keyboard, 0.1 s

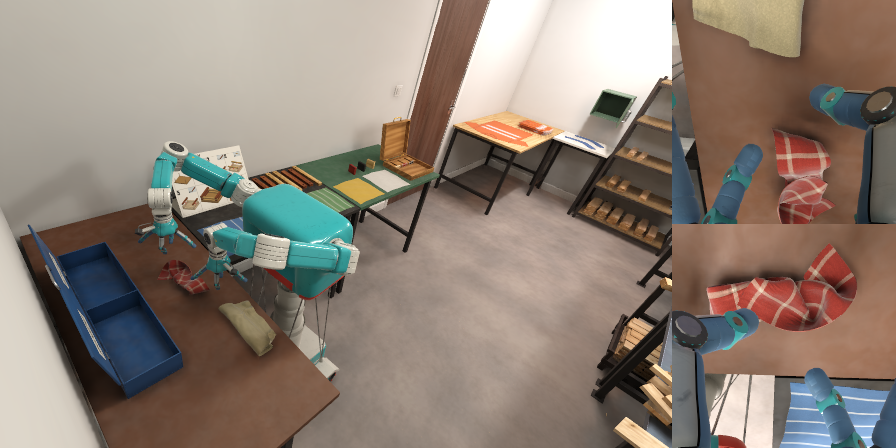R -500 913 1053, 0 100 1, -4 -1 100, 46, tips 0 -30 123, 96 0 108, 0 30 123, -96 0 108. L -288 978 966, 0 100 0, 10 0 -100, 47, tips 0 30 123, 94 0 111, 0 -30 123, -94 0 111. Base. Camera 1116, 9 56 82, 99 -15 0

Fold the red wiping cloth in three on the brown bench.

L> a1 w1 x1
